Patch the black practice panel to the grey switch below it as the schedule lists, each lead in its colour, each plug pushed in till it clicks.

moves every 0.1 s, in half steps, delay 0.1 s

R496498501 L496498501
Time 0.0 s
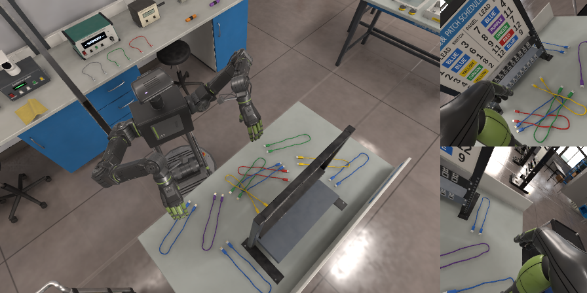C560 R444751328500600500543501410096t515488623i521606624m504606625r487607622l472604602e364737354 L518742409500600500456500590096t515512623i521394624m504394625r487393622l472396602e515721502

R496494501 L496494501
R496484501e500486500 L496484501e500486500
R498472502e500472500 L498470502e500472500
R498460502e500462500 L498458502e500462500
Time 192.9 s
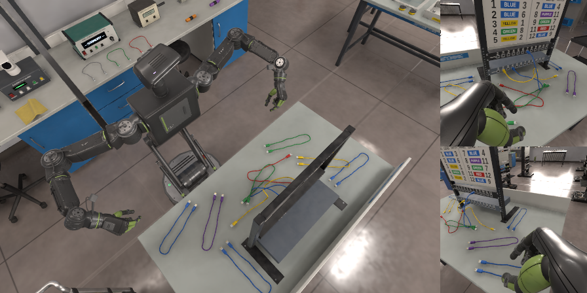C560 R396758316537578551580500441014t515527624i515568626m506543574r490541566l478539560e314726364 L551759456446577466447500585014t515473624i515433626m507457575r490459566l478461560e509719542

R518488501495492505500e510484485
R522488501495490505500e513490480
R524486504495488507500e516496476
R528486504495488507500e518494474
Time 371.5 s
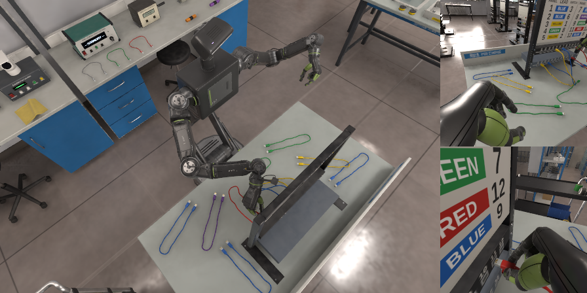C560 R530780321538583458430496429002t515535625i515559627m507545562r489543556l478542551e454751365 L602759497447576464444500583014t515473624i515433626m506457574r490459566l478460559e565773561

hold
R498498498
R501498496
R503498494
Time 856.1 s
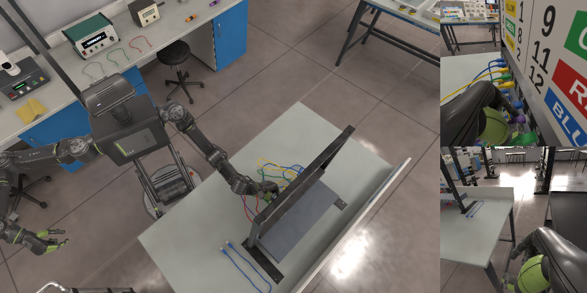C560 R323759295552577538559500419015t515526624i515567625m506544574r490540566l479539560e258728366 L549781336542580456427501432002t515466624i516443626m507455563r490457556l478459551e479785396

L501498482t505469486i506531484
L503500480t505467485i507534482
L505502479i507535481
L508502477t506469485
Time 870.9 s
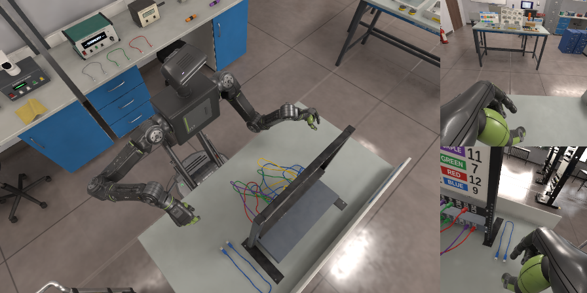C560 R460759317536591521558497418015t515526624i515567625m506544574r490540566l479539560e359746343 L608766428554577466448500415015t515474624i515433625m506456574r490460566l479461559e535792453

R499514510508510487500e491534519
R495516507508510487500e491530521
R491514505508512489500e487528522
R488512502507512491500e487524522
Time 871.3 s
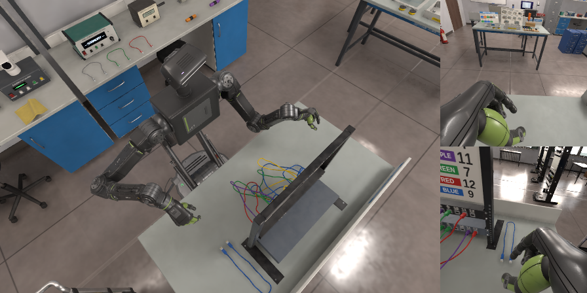C560 R460762318546585524551497414015t515526624i515567625m506544574r490540566l479539560e357753348 L608766428554577466448500415015t515474624i515433625m506456574r490460566l479461559e535792453

R486510502505512491500e486520524
R484510502505512491500e484518526
R480510499505514493500e484516526
R478508499505514495500e484512526
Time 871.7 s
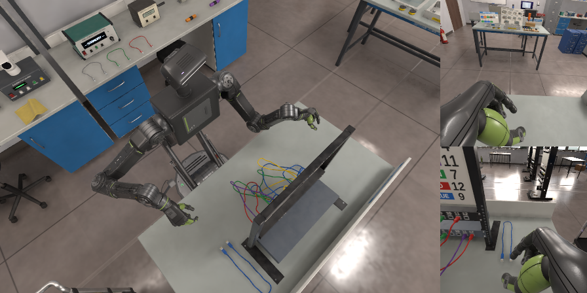C560 R456765318554581523542497409015t515526624i515567625m507544574r490540566l479539560e353757353 L608766428554577466448500415015t515474624i515433625m506456574r490460566l479461559e535792452

R478506499505512495500e484508526
R478506499503512496500e484506524
R478508499503512496500e484506524
R480506499503510496500e485504522
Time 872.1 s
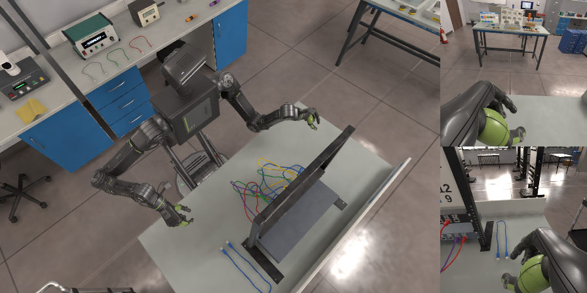C560 R452767317559578520533499406015t515526624i515567625m506544574r490540566l479539560e350759359 L608766428554577466448500415015t515474624i515433625m506456574r490460566l479461559e535792453

R480504497502510498500e485502520
R480502497502510498500e487500518
R482502499500508498500e489500519
R484502502500506500500e489500517
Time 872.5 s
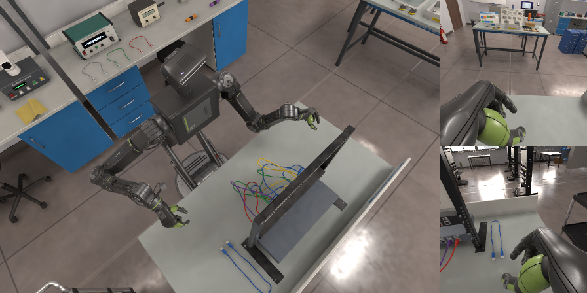C560 R448768316562577517526500404015t515526624i515567625m506544574r490540566l479539560e347760363 L608766428555577466448500415015t515474624i515433625m506456574r490460566l479461559e535792452

R486500502500506500500e492498513
R488500500500506498500e494498511
R492500501
R494498501500502500500
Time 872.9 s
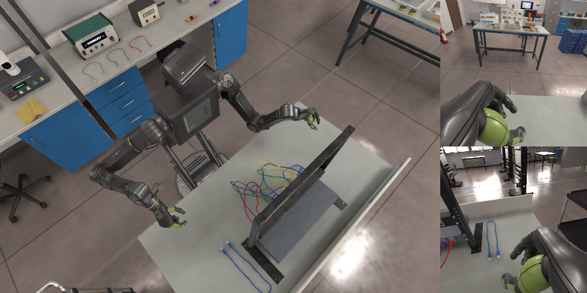C560 R445768315563576515523500403015t515526624i515567625m507544574r490540566l479539560e346760366 L608766428555577466448500415015t515474624i515433625m506456574r490460566l479461559e535792453

R496498501
hold
hold
R506504501500506500500 L497498506500504500500
R514514500500512500500 L495498509500512500500
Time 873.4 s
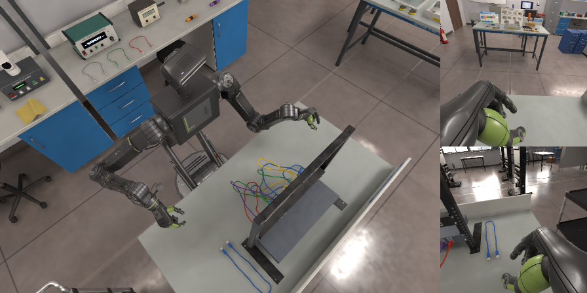C560 R445769315563577514522500402015t515526624i515567625m507544574r490540566l479539560e346760366 L608766428554577466447500415015t515474624i515433625m506456574r490460566l479461559e535792453

R528530500500520500500 L491496517500522500500
R538540500500528500500 L487496520500528500500
R540540500498528500500e519470454 L485496520500528500500
R535534499498526500500e518454448 L487498516500526500500
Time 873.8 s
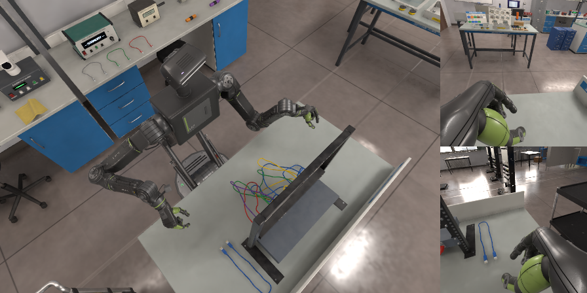C560 R451776314564577504506501400015t515526624i515567625m506544574r490540566l479539560e348756359 L605765431548577457434500425015t515474624i515433625m506456574r490460566l479461559e534794458

R533532499498524500500e523444441 L490496515500524500500
R527530498500522500500e532470448 L490496515500522500500
R521526497500520500500e537520469 L492496513500518500500
R520526499500518500500e542570490 L492498511500518500500
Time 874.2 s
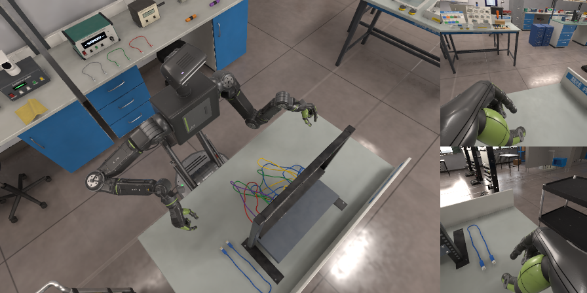C560 R458783312564577493489500401015t515526624i515567625m506544574r490540566l479539560e355752349 L603765433540577450422500438015t515474624i515433625m506456574r490460566l479461559e533796462

R524526502500516500500e549588499 L490496513500518500500
R532534501500522500500e568610508 L487496516500522500500
R543546498500530500500e593622514 L485496518500530500500
R551554498500534500500e605612516 L485496520500536500500
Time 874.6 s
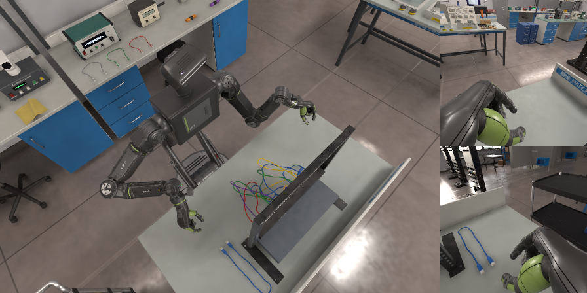C560 R464790311562576483473500404015t515526624i515567625m506544574r490540566l479539560e369774350 L600764435532577444413500451015t515474624i515433625m506456574r490460566l479461559e533796467

R553554496500534500500e605588516 L485496522500538500500
R554554494500532500500 L485494522500536500500
R552554492498528500500 L483492522500536500500
R550554489498526500500 L481494519500538500500e511494550
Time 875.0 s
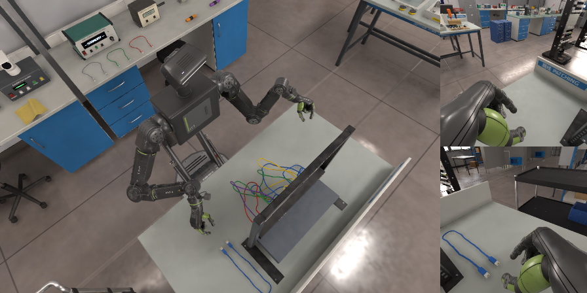C560 R476803309556577469451501413015t515526624i515567625m507544574r490540566l479539560e390790354 L596764439515577438403500476015t515474624i515433625m506456574r490460566l479461559e534796472

R550554487500526500500 L481494519500538500500e511492574
R552552490500526500500 L483494520500538502500e510488580
R548550489500524500500 L483494520500538502500e508484578
R538538490500520500500 L481494517500536500500e504482578
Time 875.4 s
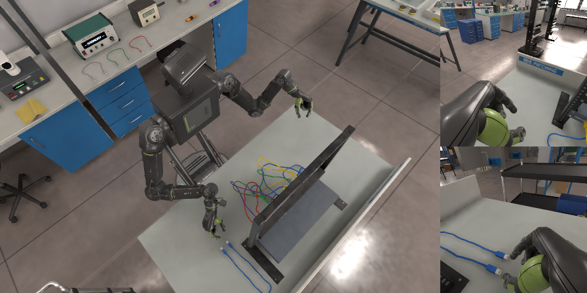C560 R487814306549577459435500424015t515526624i515567625m507544574r490540566l479539560e408796358 L592763443497577436400500505015t515474624i515433625m506456574r490460566l479461559e537793488

R525526494500514500500 L480494515500536500500e501480575
R510512498 L480494515500538500500e499474573
R500504498500502500500 L479494517498538500500e500470569
L479494517498538500500e500468565
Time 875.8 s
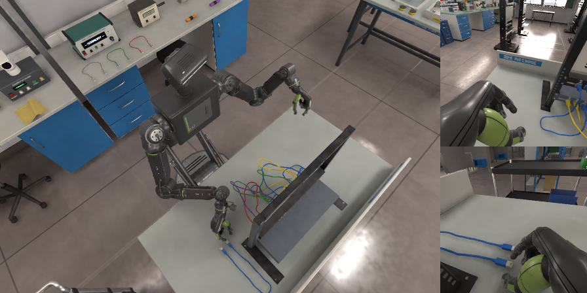C560 R492820304545577454429500430015t515526624i515567625m506544574r490540566l479539560e414797360 L588762447480577440405500532015t515474624i515433625m506456574r490460566l479461559e537788504

R498498500 L481494515500538500500e501464561
L481494515500538500500e505464547
L480494515500536502500e506466541
L480494515500536502500e507468531
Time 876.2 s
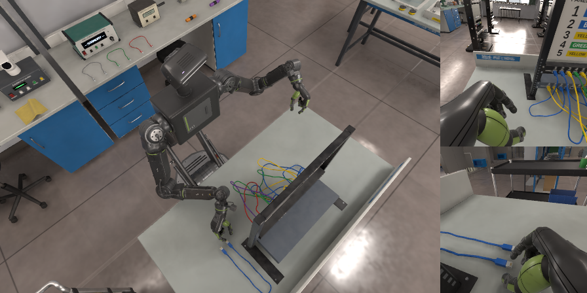C560 R492820304545577454429500430015t515526624i515567625m507544574r490540566l479539560e415797359 L584761451463577447418500557015t515474624i515433625m506456574r490460566l479461559e538781515

L480492515500538500500e511470522
L480494515500536500500e511468524
L480494513500534500500e510464528
L484494512500528500500e508466526
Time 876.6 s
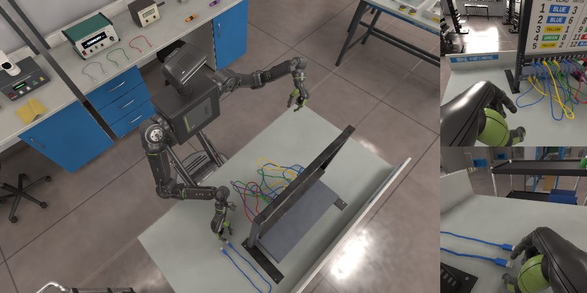C560 R492820304545577454429500430015t515526624i515567625m507544574r490540566l479539560e415797359 L579760455450576459436500577015t515474624i515433625m506456574r490460566l479461559e540774521

L489496508500520500500e506474517
L491498503500510500500e502484510
hold
hold
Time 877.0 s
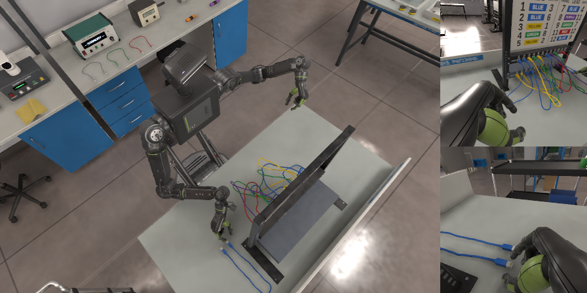C560 R492820304545577454429500430015t515526624i515567625m507544574r490540566l479539560e415797359 L578760456446576465446500584015t515474624i515433625m506456574r490460566l479461559e540770523

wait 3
R496498499 L494496499
R494500497
L494496499
hold
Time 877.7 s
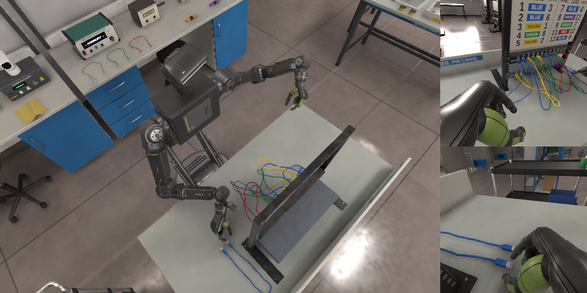C560 R491820303545577454429500430015t515526624i515567625m506544574r490540566l479539560e414797359 L577760456446577465446500584015t515474624i515433625m506456574r490460566l479461559e540770523

hold
R501502490
R505508479
R509516467498502500500
